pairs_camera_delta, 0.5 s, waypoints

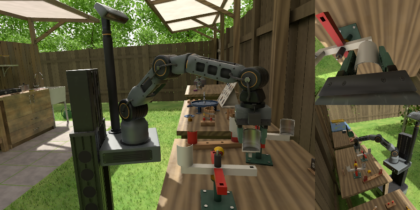R 295 105 664, 5 98 20, 97 0 -25, 53. Base. Camera 468, -5 -98 -19

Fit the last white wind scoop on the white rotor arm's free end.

position x=-1 y=+19 z=-18 rotation rx=-0.3 ry=-3.8 rz=-0.9 grip=-6 | base forward=+0 left=+0 turn_left=+0.0
